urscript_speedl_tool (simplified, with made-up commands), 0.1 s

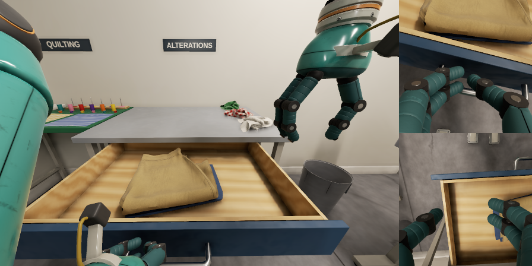R 196 87 216, -2 100 -7, -100 -2 -1, 59, tips 0 -39 146, 12 37 147, -12 38 147. L -102 278 133, -1 73 68, 98 -13 15, 3, tips 0 11 146, 12 -10 147, -12 -10 147. Base. Head 0 23. Camera 1002, 0 39 92, 100 0 0

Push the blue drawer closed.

right: speedl(in_tool([0.011, -0.006, -0.005, 0.03, 0.04, 0.02]), a=5)
right: rq_move(134)
right: set_thumb([0.000, 0.000, 0.000])
right: set_index([0.000, 0.000, 0.000])
right: set_middle([0.000, 0.000, 0.000])
left: speedl(in_tool([-0.008, 0.000, 0.009, 0.00, 0.00, 0.00]), a=5)
left: rq_move(247)
left: set_thumb([0.000, 0.000, 0.000])
left: set_index([0.000, 0.000, 0.000])
left: set_middle([0.000, 0.000, 0.000])
set_base([0.000, 0.000, 0.00])
set_head([0.00, 0.00])
